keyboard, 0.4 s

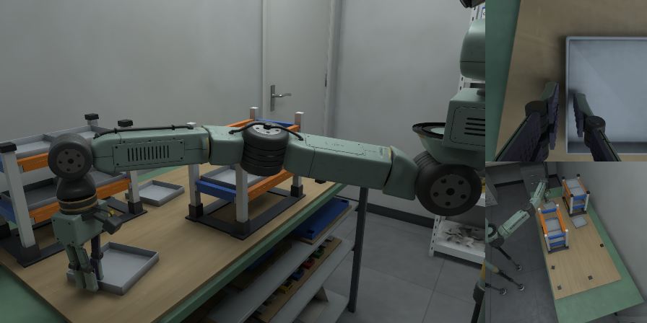R -299 420 576, 0 100 0, 35 0 94, 16. Base. Camera 461, 0 31 95, 100 1 0

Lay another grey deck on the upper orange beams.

> f2 e1 x16
